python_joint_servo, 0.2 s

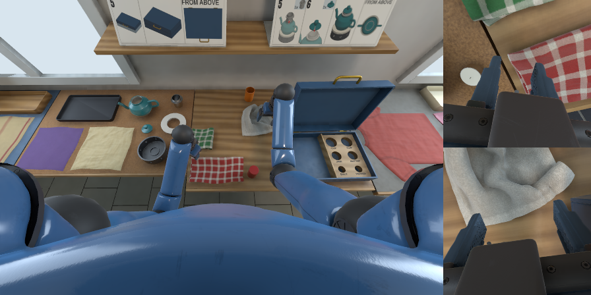R joints 3 24 92 1 -103 -3, 608 -240 110, 21 0 -98, 0 -100 0, 90. L joints -13 -2 119 -2 -111 -20, 421 143 67, 11 1 -99, -53 -85 -7, 41. Torso joints 678. Base. Head 0 63. Camera 94 0 784, 45 0 -89, 0 -100 0
right.servo_j([0.052, 0.413, 1.604, 0.014, -1.806, -0.049])
right.gripper.move(0.090)
left.servo_j([-0.234, -0.032, 2.073, -0.042, -1.940, -0.345])
left.gripper.move(0.041)
torso.move(0.678)
base.move(0.000, 0.000, 0.000)
head.move(0.002, 1.099)

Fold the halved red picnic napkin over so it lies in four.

left.servo_j([-0.241, -0.049, 2.076, -0.039, -1.955, -0.206])
left.gripper.move(0.038)
